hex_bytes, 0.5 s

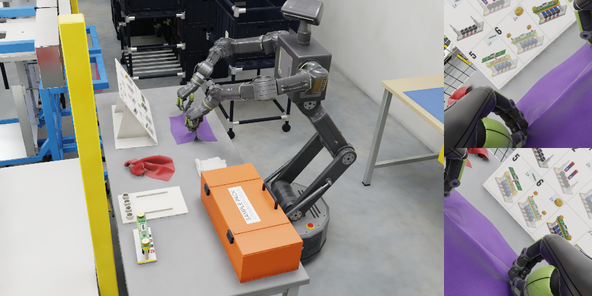R -142 1203 2158, -4 100 -1, -89 -4 -45, 0, tips 16 46 121, 22 54 124, 6 55 124, -10 43 56, -22 42 51. L -91 1204 1975, -2 100 0, 99 2 11, 0, tips 16 -43 122, 23 -55 124, 6 -53 124, -10 -43 56, -22 -42 51. Base. Camera 1257, 2 55 83, 100 -3 0

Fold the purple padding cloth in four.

7FE82576A800800800FFF8008008008008008008008008008008008008008008007FA7CA769800800800FFF800800800800800800800800800800800800800800800800800800
